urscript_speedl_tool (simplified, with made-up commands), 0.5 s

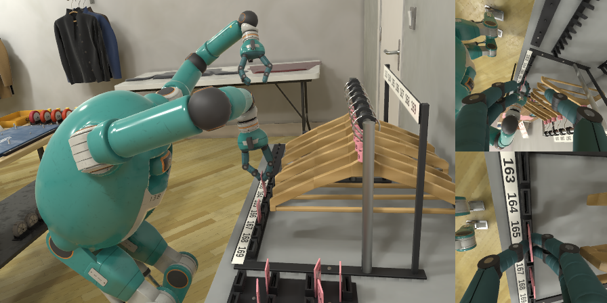R 56 477 1112, 17 98 -4, 96 -18 -21, 0, tips 0 -9 145, 12 6 147, -12 7 146. L 77 242 1423, 2 84 -54, 100 1 6, 42, tips 0 30 145, 12 -29 147, -12 -29 146. Base. Camera 547, -3 33 94, 99 10 0

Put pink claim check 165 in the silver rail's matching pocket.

right: speedl(in_tool([0.000, -0.004, 0.048, 0.05, 0.00, 0.04]), a=5)
right: rq_move(255)
right: set_thumb([0.000, 0.000, 0.000])
right: set_index([0.000, 0.000, 0.000])
right: set_middle([0.000, 0.000, 0.000])
left: speedl(in_tool([0.000, 0.000, 0.000, 0.00, 0.00, 0.00]), a=5)
left: rq_move(172)
left: set_thumb([0.000, 0.000, 0.000])
left: set_index([0.000, 0.000, 0.000])
left: set_middle([0.000, 0.000, 0.000])
set_base([0.000, 0.000, 0.000])
